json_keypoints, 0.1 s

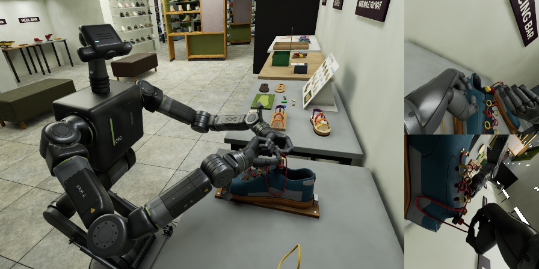R 678 -17 194, 97 24 -1, -24 97 -4, 0, tips 18 39 106, 19 52 108, 7 45 62, -10 43 56, -22 42 50. L 660 76 138, -1 -98 -17, -100 1 0, 5, tips 18 -32 107, 18 -61 108, 6 -43 74, -10 -40 66, -22 -39 59. Base. Camera 668 -660 607, -31 82 -47, 94 32 -6
{"right": {"points": [561.1, -46.2, 195.2, 680.0, -26.7, 194.1, 675.1, -7.4, 193.3], "thumb": [17.9, 39.0, 106.0], "index": [19.3, 52.0, 108.1], "middle": [6.7, 45.1, 62.5], "ring": [-9.7, 42.6, 55.8], "little": [-21.8, 41.9, 50.4]}, "left": {"points": [661.0, 194.3, 158.9, 647.2, 76.3, 138.0, 672.1, 76.0, 137.9], "thumb": [17.5, -32.3, 106.8], "index": [18.0, -61.3, 108.2], "middle": [6.1, -43.0, 73.9], "ring": [-9.6, -40.1, 65.8], "little": [-21.6, -39.2, 59.2]}, "base": [0.0, 0.0, 0.000]}

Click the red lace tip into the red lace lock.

{"right": {"points": [561.2, -47.0, 185.3, 680.0, -27.7, 186.2, 675.1, -7.9, 185.2], "thumb": [18.7, 49.1, 100.3], "index": [21.2, 41.5, 101.0], "middle": [6.7, 45.1, 62.4], "ring": [-9.9, 42.0, 56.0], "little": [-21.5, 41.9, 50.4]}, "left": {"points": [661.1, 194.3, 159.0, 647.2, 76.3, 138.0, 672.2, 76.0, 137.9], "thumb": [17.6, -32.9, 107.4], "index": [18.0, -61.6, 108.0], "middle": [6.0, -43.2, 74.1], "ring": [-9.7, -40.2, 65.0], "little": [-21.6, -39.1, 58.6]}}
